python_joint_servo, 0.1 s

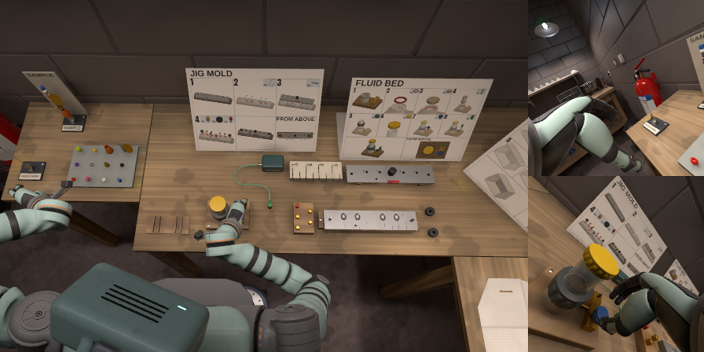R joints 18 21 -53 124 27 -133 119, 363 -101 81, 18 -8 -98, 93 -31 19, 30, tips 13 19 104, 20 61 105, 5 61 105. L joints 71 92 -102 130 62 -115 -165, 388 475 186, 42 26 -87, -14 -93 -35, 72, tips 13 3 105, 19 -82 106, 5 -82 105. Torso joints 355. Base. Camera 43 -186 1187, 38 1 -93, 1 -100 0
right.servo_j([0.321, 0.360, -0.925, 2.169, 0.464, -2.330, 2.077])
right.gripper.move(0.030)
right.move_thumb(0.013, 0.019, 0.104)
right.move_index(0.020, 0.061, 0.105)
right.move_middle(0.005, 0.061, 0.105)
left.servo_j([1.245, 1.604, -1.777, 2.276, 1.083, -2.013, -2.874])
left.gripper.move(0.072)
left.move_thumb(0.013, 0.003, 0.105)
left.move_index(0.019, -0.082, 0.106)
left.move_middle(0.005, -0.082, 0.105)
torso.move(0.355)
base.move(0.000, 0.000, 0.000)

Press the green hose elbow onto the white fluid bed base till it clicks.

right.servo_j([0.381, 0.478, -0.941, 2.222, 0.562, -2.221, 1.969])
right.gripper.move(0.019)
right.move_thumb(0.014, 0.029, 0.102)
right.move_index(0.019, 0.056, 0.104)
right.move_middle(0.005, 0.056, 0.104)
left.servo_j([1.246, 1.605, -1.776, 2.277, 1.083, -2.012, -2.875])
left.move_middle(0.005, -0.081, 0.105)
